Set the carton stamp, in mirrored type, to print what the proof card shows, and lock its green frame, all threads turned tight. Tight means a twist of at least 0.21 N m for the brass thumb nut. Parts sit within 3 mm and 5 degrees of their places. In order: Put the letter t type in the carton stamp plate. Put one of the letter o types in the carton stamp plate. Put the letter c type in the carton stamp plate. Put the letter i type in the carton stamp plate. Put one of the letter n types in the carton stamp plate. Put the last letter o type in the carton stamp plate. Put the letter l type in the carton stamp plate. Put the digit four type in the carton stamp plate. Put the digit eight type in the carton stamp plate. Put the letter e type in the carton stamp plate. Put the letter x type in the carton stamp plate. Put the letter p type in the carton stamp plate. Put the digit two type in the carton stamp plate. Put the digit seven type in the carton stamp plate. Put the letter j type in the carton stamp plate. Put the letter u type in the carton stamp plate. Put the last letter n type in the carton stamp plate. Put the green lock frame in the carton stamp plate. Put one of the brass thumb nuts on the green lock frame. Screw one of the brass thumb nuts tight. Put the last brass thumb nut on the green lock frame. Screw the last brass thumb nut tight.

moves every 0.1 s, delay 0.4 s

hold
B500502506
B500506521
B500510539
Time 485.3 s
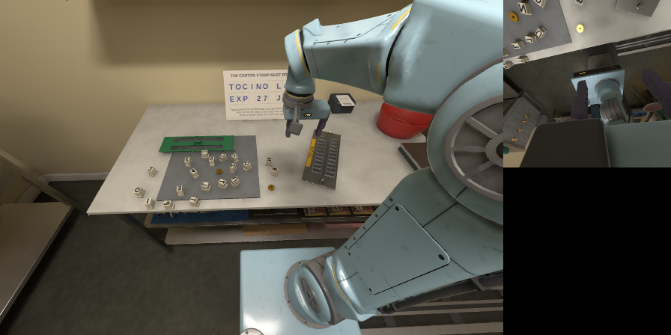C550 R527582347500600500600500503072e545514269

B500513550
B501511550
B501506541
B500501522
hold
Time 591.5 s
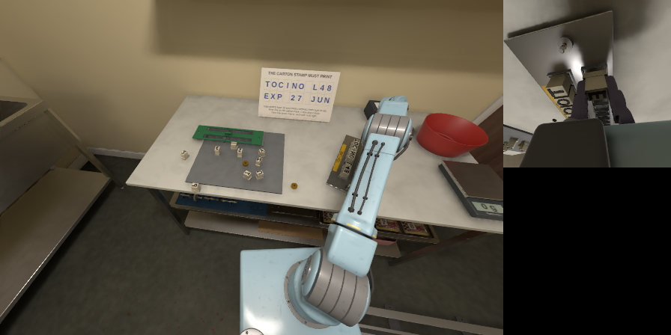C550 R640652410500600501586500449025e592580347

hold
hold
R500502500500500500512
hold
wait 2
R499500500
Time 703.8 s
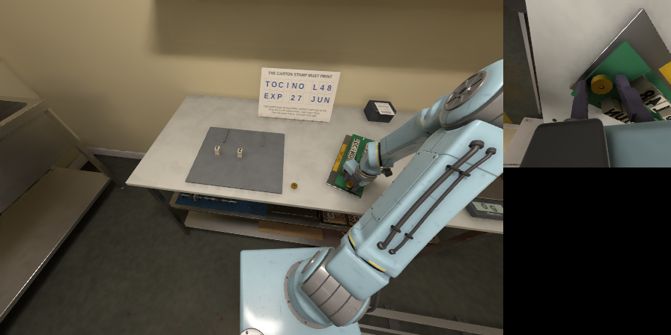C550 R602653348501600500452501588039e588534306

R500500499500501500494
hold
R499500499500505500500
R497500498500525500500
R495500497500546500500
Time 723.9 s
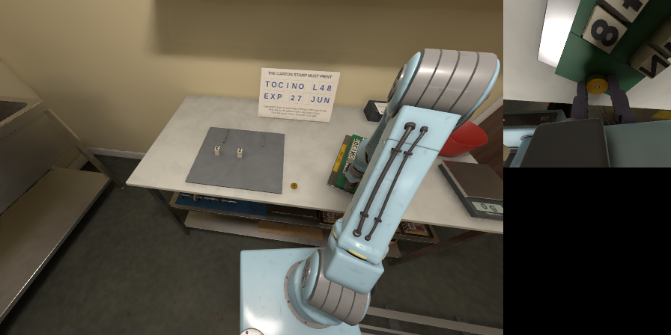C550 R597654351500600500599500511027e569534318

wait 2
R498501501500511500500
R498501502500521500500
R498501503500524500500
R499501503500522500500
R499501502500514500500
hold
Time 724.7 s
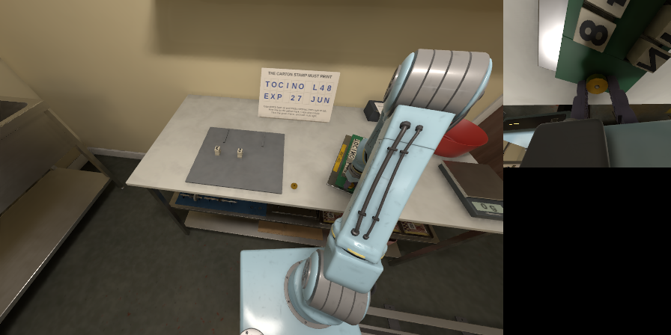C550 R597654351500600500600500498028e567534320

hold
hold
hold
hold
hold
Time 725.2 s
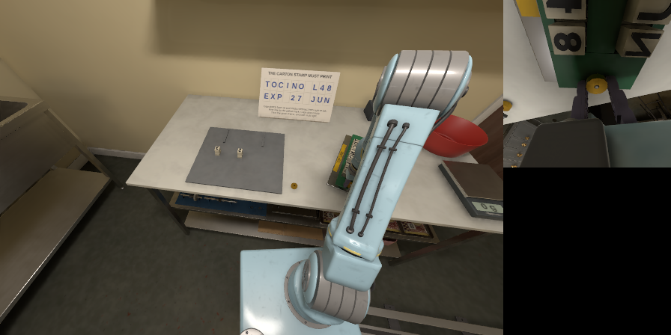C550 R597654352501600500596499473026e565534321

R499501500500500501512
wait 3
R498500500
R496499500
R496493501
R498483501
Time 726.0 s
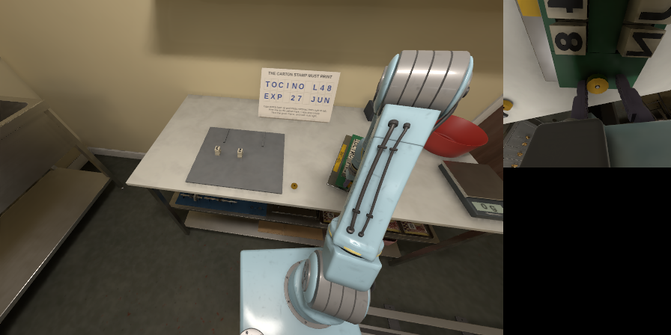C550 R597654352500600500596500473038e565534321

R496476501500498500497
R490474500500495500500
R476481501500490500500
R458494501500486500500
R446504502500483500500
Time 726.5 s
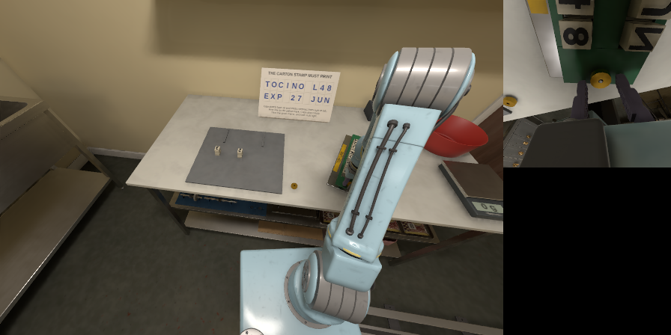C550 R596649352500600500596500473038e562531317

R443509501500483500500
R443510501500483500500
R443510501500482500500
R448510501500482500500
R454511501500483500500
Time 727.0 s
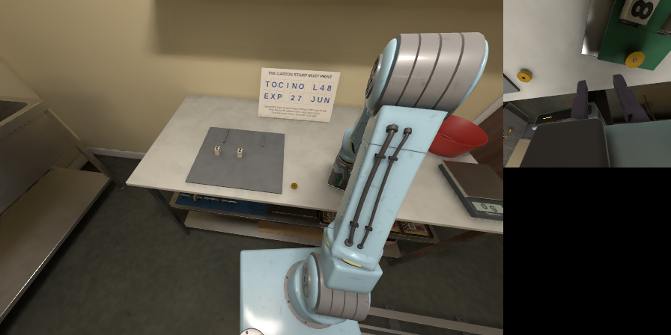C550 R573645353500600500600500500035e551526312

R464512501500483500500
R475512500500483501500
R486511500500485501500
R495508500500489500500
R498505500500494500500
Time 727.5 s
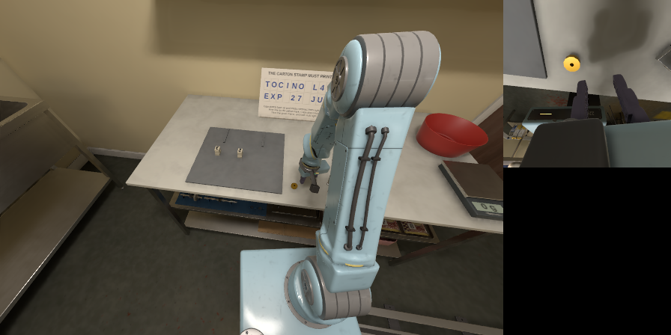C550 R548650353501600500596499530035e540528314

hold
hold
R501500500500500500500
hold
R500500500
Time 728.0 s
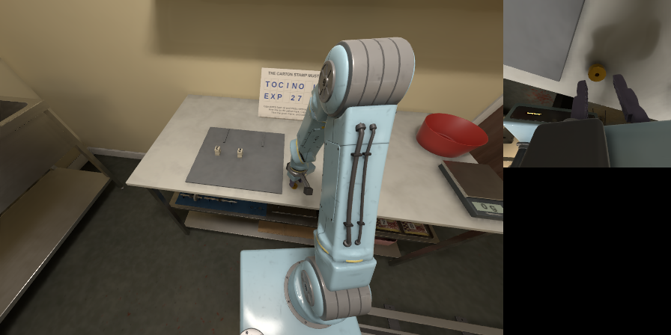C550 R542654353500600500587500549035e540530318

hold
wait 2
R499504502500502500500
R497509503500504500500
R498512502
R500513500
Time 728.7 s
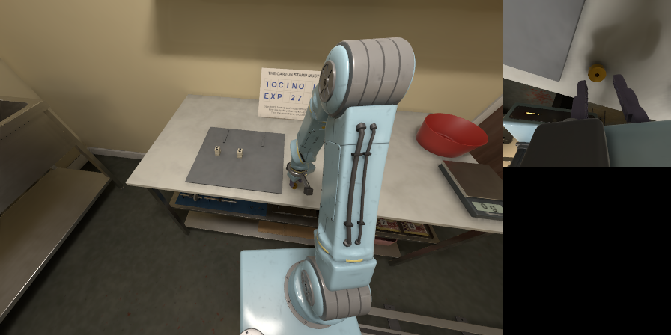C550 R543654353500600500587500549035e540530318

R501510501
R502508501
hold
hold
hold
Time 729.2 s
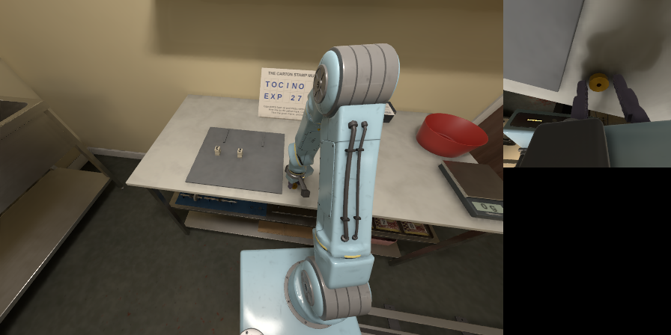C550 R542660354500600500589500546035e540534323

R500500500500500500465
hold
hold
hold
hold
hold
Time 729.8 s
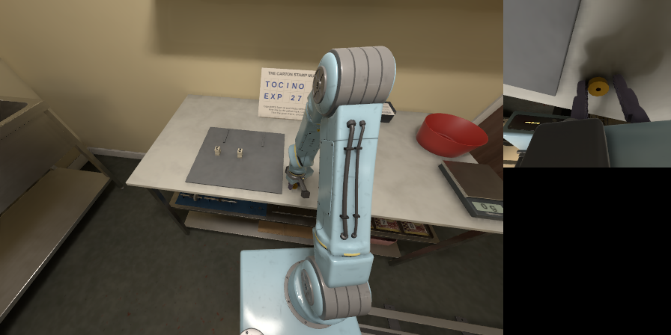C550 R542661354500600500589500546030e540534324

R500496500
R500490500
R500480500
R500470500
R500470500e495484474
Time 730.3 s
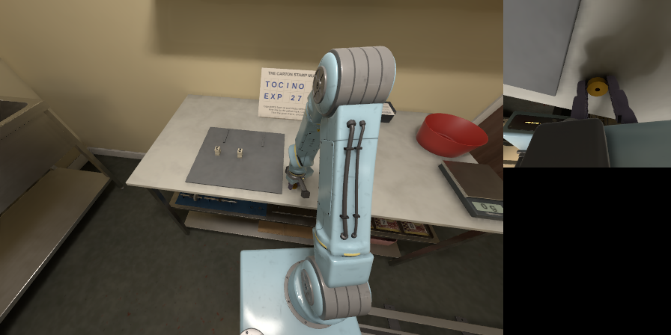C550 R542661354500600500589500546027e540534323

R500479500e496490481
R500489501
R500495500
hold
R500500500
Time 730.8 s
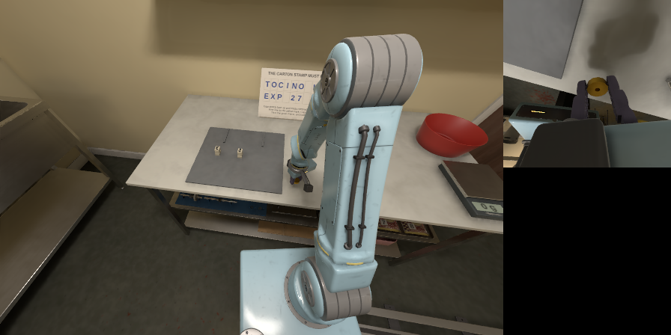C550 R542648354500600500589500545027e539527312

hold
B499497500
B498489500
B496478501
B494467501
B492457501
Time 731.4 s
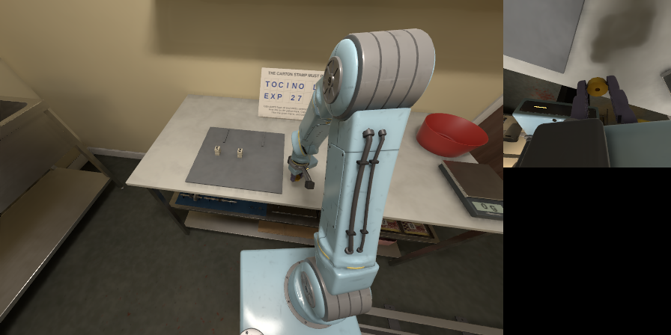C550 R543646354500600500589500545027e539526311

B490449501
B490444502
B489440502
B488438502
B488437502
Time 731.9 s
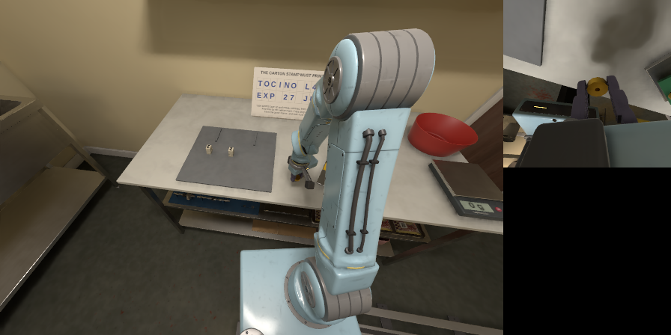C550 R543646354500600500589500545027e542526310

B489441501
B490447501
B491453501
B492461501
B494470501
